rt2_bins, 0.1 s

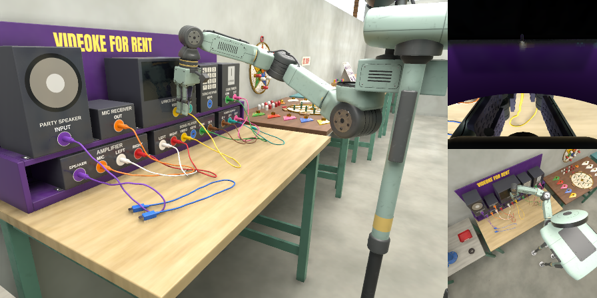R 778 127 174, 15 0 -99, -2 -100 0, 13. Base. Camera 102 976 369, 49 -82 -31, -86 -52 1

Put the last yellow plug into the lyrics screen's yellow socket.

0 131 128 128 127 126 128 255 128 128 128
